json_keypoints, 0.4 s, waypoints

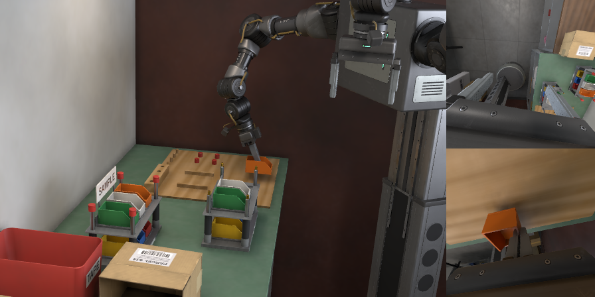R 216 -497 79, -35 20 -92, -50 -87 0, 2. L 400 369 547, 0 0 -100, 76 -65 0, 110. Base. Camera 1140 1410 840, -36 -87 -33, -93 37 4
{"right": {"points": [257.4, -520.7, 188.8, 221.2, -487.2, 78.9, 210.2, -506.2, 78.9]}, "left": {"points": [399.9, 368.7, 666.6, 449.1, 326.8, 546.4, 350.0, 410.9, 546.8]}, "base": [0.0, 0.0, 0.000]}

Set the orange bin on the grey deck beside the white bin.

{"right": {"points": [336.8, -412.7, 266.0, 299.7, -379.9, 156.3, 289.7, -397.2, 156.3]}, "left": {"points": [400.7, 369.5, 666.2, 449.8, 327.5, 546.0, 350.6, 411.5, 546.3]}}
